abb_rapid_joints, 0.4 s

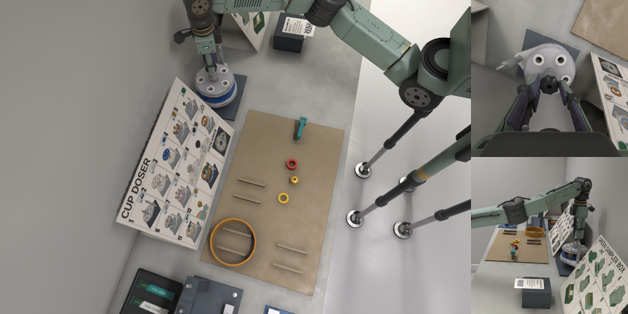R joints 26 105 -79 59 98 -107 -166, 848 57 189, 0 0 -100, -39 92 0, 35. Torso joints 604. Base. Camera 533 627 961, 17 -35 -92, -95 -30 -7
MoveAbsJ [25.7,105.4,-79.0,59.4,98.0,-107.2,-166.5], vmax, fine, tool0;
g_MoveTo 35.2;
Set_torso [604.2];
Set_base [0.0,0.0,0.0];

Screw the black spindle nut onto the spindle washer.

MoveAbsJ [26.1,105.0,-78.9,60.5,97.9,-106.9,-166.0], vmax, fine, tool0;
g_MoveTo 27.2;
Set_base [0.0,-0.2,0.0];
